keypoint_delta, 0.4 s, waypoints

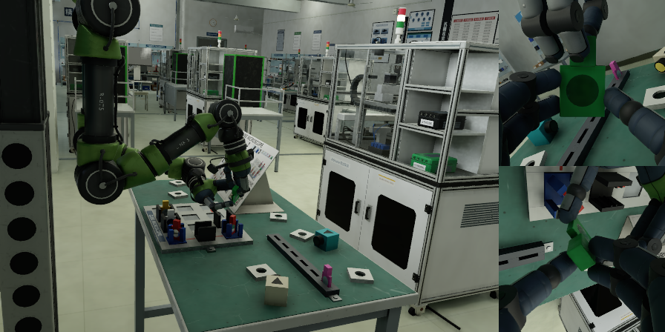R -9 352 1148, 4 83 56, -53 -46 71, 7, tips 0 -12 146, 12 14 147, -12 11 147. L -20 390 1173, 79 -9 -61, -47 57 -68, 30, tips 0 24 145, 12 -24 147, -12 -22 147. Base. Camera 530, 2 24 97, 100 -7 0

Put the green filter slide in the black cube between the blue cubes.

R500500500496497505504503495t500507498i500495499m500494498 L500500500507491510493508490t500493498i500507498m500506498 B500500500
